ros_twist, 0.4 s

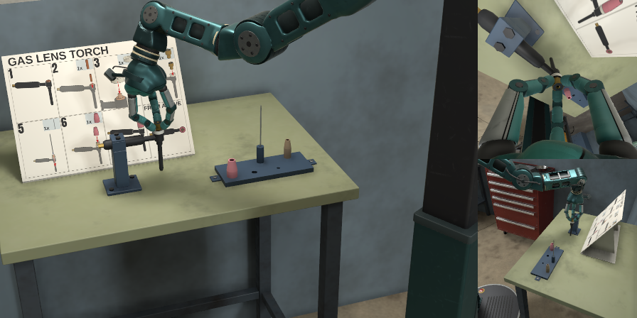R 615 110 1009, -4 -19 -98, -18 -96 19, 14, tips 0 -15 151, 13 8 152, -14 8 152. Base. Camera -671 1143 1771, 62 -63 -46, -72 -70 -2

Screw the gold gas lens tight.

twist: {linear: {x: 0.000, y: 0.000, z: 0.000}, angular: {x: 0.01, y: 0.00, z: -1.84}}
gripper: {position: 0.000}
thumb: {thumb_x: 0.000, thumb_y: 0.000, thumb_z: 0.000}
index: {index_x: 0.000, index_y: 0.000, index_z: 0.000}
middle: {middle_x: 0.000, middle_y: 0.000, middle_z: 0.000}
cmd_vel: {linear: {x: 0.000, y: 0.000}, angular: {z: 0.000}}
